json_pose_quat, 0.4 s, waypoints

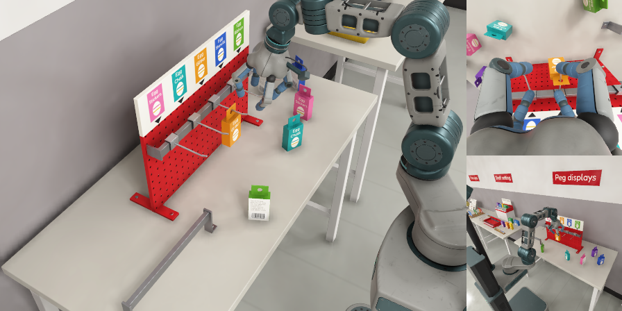R 604 -135 276, 28 -1 -96, 76 62 21, 66, tips 0 -42 158, 43 0 158, 0 43 157, -43 0 157. Base. Camera 95 866 1073, 37 -64 -67, -87 -50 0
{"arm": {"position": [0.604, -0.135, 0.276], "rotation": [0.128, 0.432, 0.891, 0.055], "gripper": 0.066, "thumb": [0.000, -0.042, 0.158], "index": [0.043, 0.000, 0.158], "middle": [0.000, 0.043, 0.157], "ring": [-0.043, 0.000, 0.157]}, "base": [0.000, 0.000, 0.000]}

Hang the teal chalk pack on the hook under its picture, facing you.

{"arm": {"position": [0.552, -0.209, 0.250], "rotation": [0.099, 0.506, 0.856, 0.033], "thumb": [0.000, -0.043, 0.157], "ring": [-0.043, 0.000, 0.158]}}
